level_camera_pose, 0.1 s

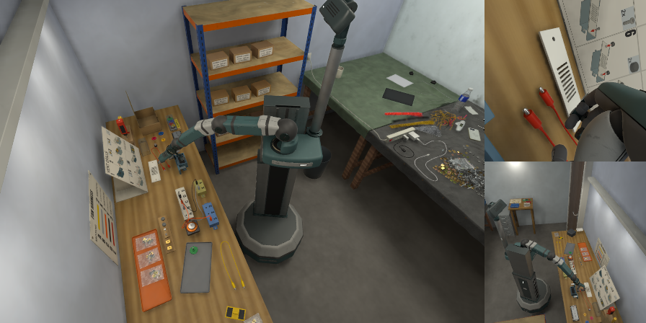R -516 1272 1150, -11 86 50, -90 12 -41, 14, tips 17 26 106, 17 68 108, 6 43 74. Base. Camera 1311, 0 75 67, 100 0 0
R371818537489586550410512459014t500500500i500500500m500500500 B500500500

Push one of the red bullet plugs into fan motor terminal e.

R371818537489586550410512459015m499501499
